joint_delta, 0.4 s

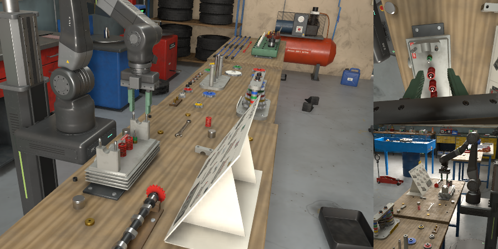R joints 7 12 109 0 59 83, 375 -107 1006, 0 0 -100, 100 1 0, 44. Torso joints 445. Base. Camera 797 -1052 1400, -25 88 -40, 96 29 5

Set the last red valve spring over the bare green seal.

R343520465503517655500 B500500500
